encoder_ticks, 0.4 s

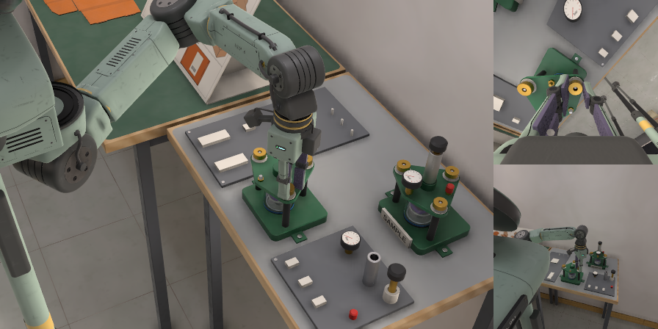R joints -29 105 70 115 -112 -101 -33, 572 -215 122, 0 0 -100, -85 -53 0, 23. Torso joints 591. Base. Camera 64 -927 1005, 37 62 -69, 86 -50 1
1721,3240,2845,3353,773,900,1677,23,591,0,0,2048

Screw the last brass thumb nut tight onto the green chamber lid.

1720,3237,2844,3353,773,897,2256,19,590,0,0,2048
